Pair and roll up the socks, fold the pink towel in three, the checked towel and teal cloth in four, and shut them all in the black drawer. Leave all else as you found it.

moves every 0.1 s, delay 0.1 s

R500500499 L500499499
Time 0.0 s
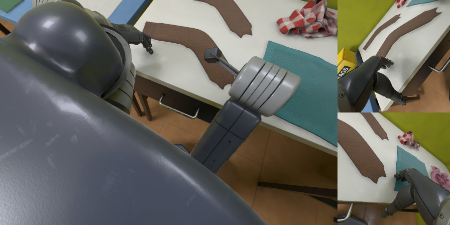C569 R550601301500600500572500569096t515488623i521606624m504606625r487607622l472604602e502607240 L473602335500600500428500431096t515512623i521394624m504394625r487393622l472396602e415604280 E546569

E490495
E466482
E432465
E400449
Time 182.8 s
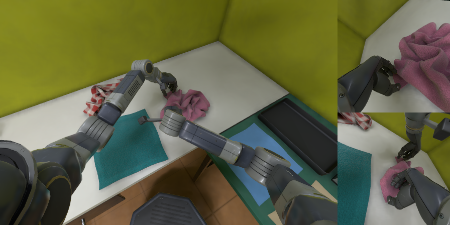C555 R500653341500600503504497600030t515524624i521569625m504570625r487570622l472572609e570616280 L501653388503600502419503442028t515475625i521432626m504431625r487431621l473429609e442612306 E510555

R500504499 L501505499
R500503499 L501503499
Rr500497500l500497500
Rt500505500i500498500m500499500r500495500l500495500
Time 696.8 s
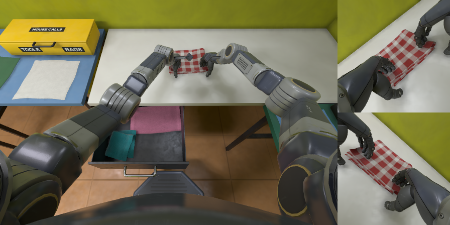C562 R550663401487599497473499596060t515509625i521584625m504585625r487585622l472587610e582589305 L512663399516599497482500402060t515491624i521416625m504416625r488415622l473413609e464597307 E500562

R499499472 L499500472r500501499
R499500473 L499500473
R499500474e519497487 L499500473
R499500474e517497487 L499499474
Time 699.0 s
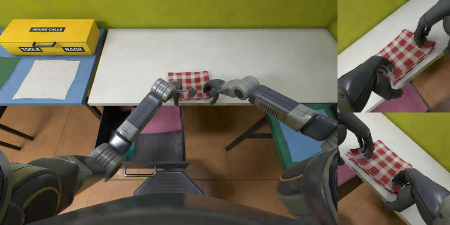C562 R550663358487599497473499596060t515509625i521584625m504584626r487585622l472587610e611593274 L511663356516599497482500402060t515491624i521416625m503416624r488415622l473413609e449628272 E500562

L499500500m501500501
L500500501
Lr500500499
Rm500500499
L499500499
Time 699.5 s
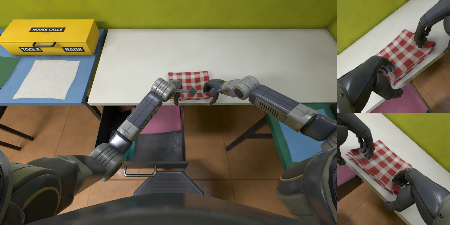C562 R550663358487599497473499596060t515509625i521584625m504584625r487585622l472587610e611593274 L511663356516599497482500402059t515491624i521416625m504416625r488415621l473413609e449627272 E500562

Lr500499500
Lm500499500r500500501
R500500498t500502500i500497500m500497501r500497500l500498500 Lt500496500i500503500m500503500r500504501l500503500
R500501494505501501500t500510500i500495500m500495501r500495500l500490500 L500502496505499498500t500494500i500510500m500507500r500511500l500511500
R499504490512502503500i500495500m500495500r500495500 L500504492512497497500i500505500m500505500r500505500
R498505488516502505500t500503500i500495500m500495500r500495500l500498499 L500505489516497497500t500496500i500505500m500505500r500505500l500504500
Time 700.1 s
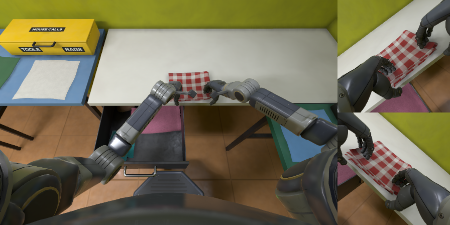C562 R550663356486599503474493596051t515515625i521580625m504582626r487581622l472580610e611594271 L512663356518598503483506402050t515487624i521422625m504421625r488421622l473421609e448628270 E500562

R498505489517502505500t500502500i500495500m500495500r500495500l500499499 L501505490518497497500t500496500i500503500m500505500r500504500l500501500
R498505491517502505500m500495500l500499500 L501505492518497497500t500496500m500504500
R498505491517502505500t500506499i500497500m500499500r500495500l500496500 L500505493518497497500t500500501i500501500m499500500r500504500l500503500
R498504492516502505500t500501500i500499500m500497500r500499500l500499500 L499505493517497497500t500494500i500504500m500501500r500506500l500506500
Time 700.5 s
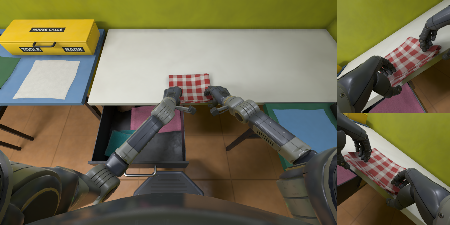C562 R549665354479594528478468592043t515518625i521575625m504577625r487576622l472578609e606608252 L512665354521593529488532406041t515482624i521426625m504425625r488425622l473423609e446632256 E500562

R498503493514502504500 L500505492515497497500t500498500i500501500r500501500l500499500
R499502495509501502500t500498500m500497500 L501503494510498498500t500494499i500503500m500502500r500505500l500504500
R499501498503501501500 Lt500501500i500499500m500501500r500498500l500497500
L500501499
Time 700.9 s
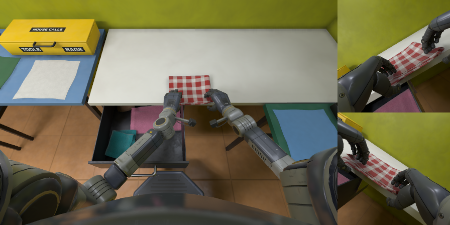C562 R549666352476586544482451585041t515519625i521574625m504575625r487575622l472577609e598616239 L513666352523586546493549413036t515478624i521428625m504426625r488428622l472427609e444632248 E500562

Li500498500
Rm500499500 L499500499
hold
Lr499499499
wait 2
Lr500501500
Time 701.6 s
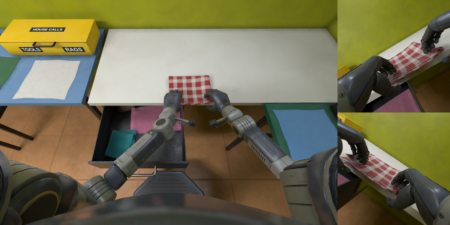C562 R549666352475586544483452586041t515519624i521574625m504575625r487575622l472577609e597616239 L512666352523586546493549413039t515480625i521426625m504426625r487424621l472424609e444632248 E500562

Rt500503500i500497500m500496500r500496500l500496500 Lt500496500i500504500m500503500r501502501l500502500
R499501497504500501500t500505500i500495500m500495500r500495500l500494500 L500500497504499499500t500495500i500505500m500505500r501504501l500504500
R499501495509501502500t500505500i500495500m500495500r500494500 L500500495509498498500t500495500i500505500r500504500l500504500
R499501493511502503500t500504500i500495500m500494500r500494500l500495500 L500501493511499498500t500495500i500505500m500505500r500505500l500505500
R498501493511501503500t500504500i500495500m500494500r500494500l500495500 L500501493511499498500t500496500i500505500m500505500r500505500l500505500
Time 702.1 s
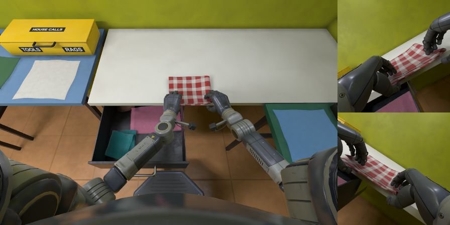C562 R549666351474581553485442580031t515524624i521569625m504571626r487569622l472571609e593618233 L512666351524580555495558419028t515475625i521432625m504430625r487429622l472429609e444632245 E500562

R497500494510501503500t500504500i500495500m500494499r500494500l500495500 L500501494510498498500t500496500i500505500m500505500r500505500l500505500
R498500495509501503500t500504500i500495500m500494499r500494500l500495500e493503494 L500500495510498498500t500496500i500506500m500505500r500505500l500505500
R499500495507501503500t500505500i500495500m500494500r500494500l500495500e499499498 L500499495509499498500t500496500i500506500m500506500r500505500l500506500
R500499495506501502500t500505500i500495500m500495500r500494500l500495500e502498499 L500499494507499498500t500496500i500506500m500506500r500505500l500506500
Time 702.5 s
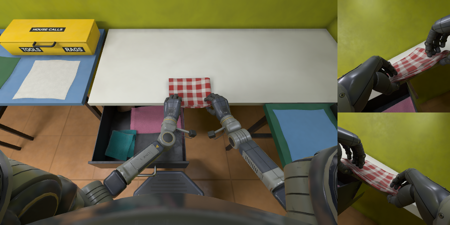C562 R548666349471571564489431572020t515529624i521562625m504564626r487561622l472564609e590620230 L513666349524570567499569428017t515470625i521439626m504436626r488435622l472435609e443632244 E500562

R499499494506501501500t500505500i500495500m500494500r500494500l500495500e502499499 L500499494505499499500t500495500i500506500m500506500r500506500l500506500
R499499495505501501500t500505500i500494500m500494499r500494499l500495500e502499500 L500498495503499499500t500495500i500506500m500506500r500506500l500506500
R499499497t500505500i500494500m500494500r500494499l501495500 L500498497t500495499i500507499m500507499r500506500l500506500
R499499498t500505500i500494500m500494500r500494500l501495500 L500499498500500500500t500494500i500508499m500507499r500506500l500506500
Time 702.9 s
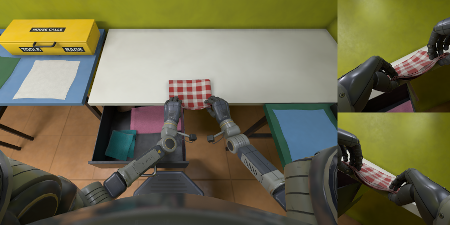C562 R548666348471566569491426567010t515533625i521557626m504559626r487555622l472558609e591619230 L513665348525566571501573431008t515466625i521444626m504441626r487441622l472442610e443632244 E500562

R499499499500500500500t500506499i500493499m500493499r500495500l500495500 Li500508499m500507499r500506499l501506500
Rt500507499i500492498m500492498r501494500l500495500 Lt500497499i500508498m500507499r500507499l501506500
Rt500504500i499492498m500492499l500495500 Lt500498499i500504499m500508499r500507499
Rt500509497m501496498 Lt501482495i499509497m500505497r500507499
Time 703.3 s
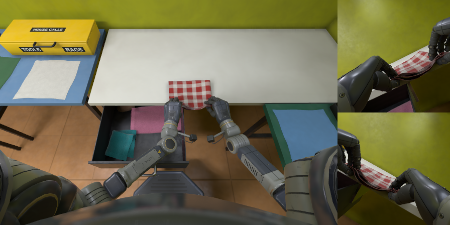C562 R548665348471566570491426566006t515534626i522554627m503555627r487550623l472551609e591619230 L513665347524566571501573432005t515468626i522448626m504447627r487447622l473450610e443632244 E500562

R500502499t502524491i498486495m501491496 Lt502468488i498515493m501507495
Rt504537483i498479490m501487493 Lt504458480i497521490m501509494r502506497
Rt504540480i497476489m501486493 Lr502506497
hold
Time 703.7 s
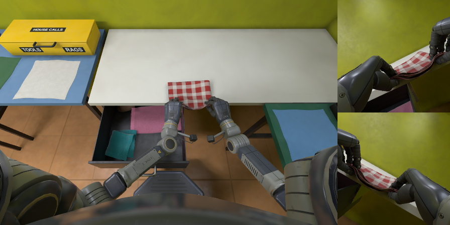C562 R548664348471565570491425566002t515537625i521554627m503554626r488549623l472549609e591619230 L513665347524566571500573432001t516464625i522448626m504447625r488451621l473451610e443632244 E500562

Rt504537481r500498499 Lr501504498
Rt504537481i497476489
hold
R499503500497499499500e505498503 L498502501498500500500r500503499
R500501501495499499500e508496504 L498501502495501501500
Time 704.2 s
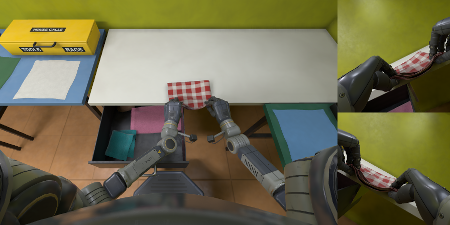C562 R548664348471566570491426566001t516537625i521553627m504554626r487549623l472549609e591619230 L513665347525566571500573432001t516463625i522448626m504447625r488451621l473451610e443632244 E500562

R500498502491499498500 L498498503491501501500
R499495503488499497500 L498494504488501502500
R499491504487498496500m501488494 L498491504487502502500r501503498
R499488504487498496500 L498488504487502502500
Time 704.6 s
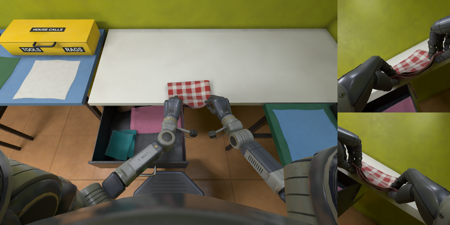C562 R548663348472575560488436575001t516537625i521553627m504553626r487548622l472549609e593617231 L513663348524576561497563422000t516463625i522447626m503447625r488452621l473451610e443632243 E500562

R499485503487498496500 L499485503487502502500
R499483502487499496500 L500483502487503502500
R499480502488499496500 L500480502487503502500
R499477502488498496500 L500478502487502502500
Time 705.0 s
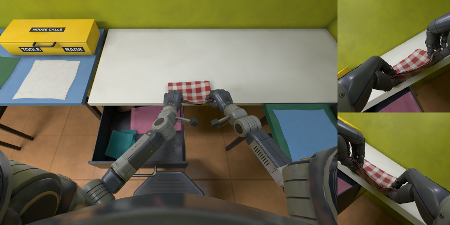C562 R548657349476587543482453586001t516538625i521553626m505553626r487548622l472549609e595617233 L513657349523587544493547412000t516462625i522447626m503447625r488454620l473451610e444632246 E500562

R499475501489498497500 L500476502489502502500
R498474501491499497500e501501517 L499474501491503502500
R496473501493500497500e498503518 L497472501493503501500
R494471502495501498500e497503519 L495471501495502500500
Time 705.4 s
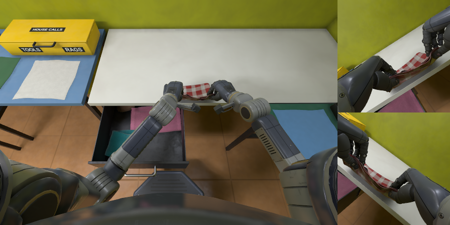C562 R547645350479594527478468592000t516537625i521553626m505553626r487548622l472549609e596617241 L512645349522593528488531406000t516462625i522447626m503447625r489454619l473451610e446632256 E500562

R492471501497501498500e496504519 L492472501496501500500
R490474499497501498500e497502518 L489473500497501500500
R486475497 L485475498499501499500
R482475496500501499500 L482476496500501499500
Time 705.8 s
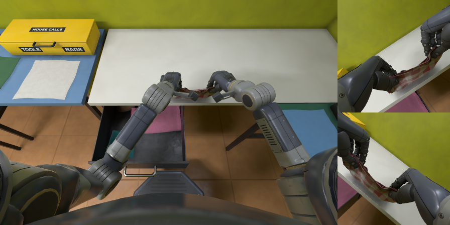C562 R543633349482596523479473594000t516537625i521553626m505553626r487548622l472549609e595618249 L508633349523594524486527405000t516462625i522447626m503447626r489454619l473451610e447631260 E500562

R478478494500502498500 L478479493500501499500
R475481492 L475481492500501499500
R474487492500501499500 L474487492500501499500
R475493491500502499500 L475493492500501499500r500499500
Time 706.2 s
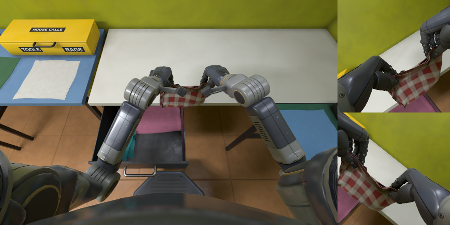C562 R533625347484596523480474594000t516537625i521553626m505553626r487548622l472549609e592619257 L498625346525594523485528405000t516462625i522447626m503447626r489454619l473451610e446631257 E500562

R475497490499502498500e490503515 L474497490500501499500
R473499488499501498500e489503516 L473499488500502499500
R472500487499501498500e487504515 L472501487500502499500
R471501485499502499500e484505514 L471501486499502499500
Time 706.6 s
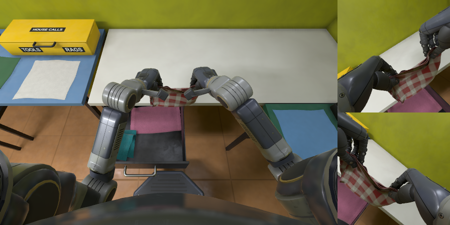C562 R522625342487597522482475595000t516537625i521553626m505553626r487548622l472549609e586621264 L487625342527594523483528405000t516462625i522447626m503446626r489453619l473451610e445632248 E500562

R471502484499502499500e484504514 L471501485499501499500
R472502483499502498500 L472503483499501499500
R474502483499502498500 L474503482499502499500
R477503483499502498500 L477503482500502499500t503464481
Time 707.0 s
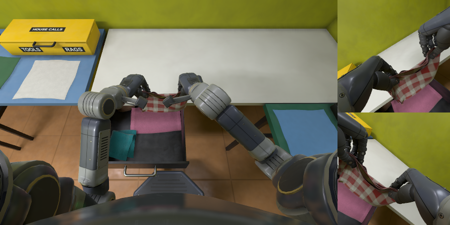C562 R511625336490597522484477596001t516537625i521553626m505553626r487548622l472549609e581622268 L476626336529593521482527405000t517461625i522447627m503446626r489453619l473451610e446632241 E500562

R481504483499502498500 L481504483500501499500
R485505483 L484505484499501499500
R488509483498501499500 L488509483498502499500
R490515483 L490515483
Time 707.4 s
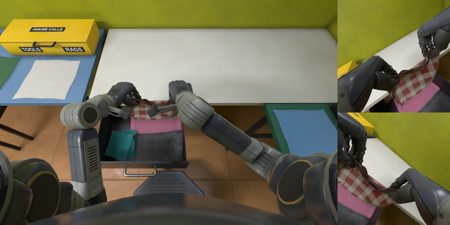C562 R503628329493598520487479597001t515537625i521553626m505553626r487548622l472549609e574624271 L468629328532593519480526406000t517461625i522447627m503446626r489453619l473451610e449630230 E500562

R492519484498500499500e498504488 L492519484498501500500
R494520485498500499500e501503488 L494520485
R497517488 L497517488
R499511492 L498512492
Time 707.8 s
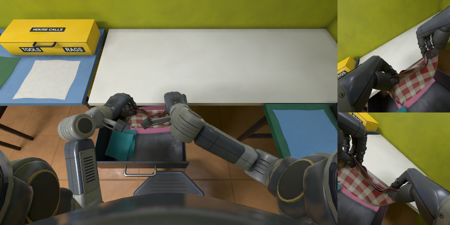C562 R500637323494598518487482597001t515537625i521553626m505553626r487548622l472549609e574626265 L465637322532593517479525405000t517461625i522446627m503446626r489453619l473451610e453627220 E500562

R499505496 L499506496499500500500
R500502498499501500500
hold
hold
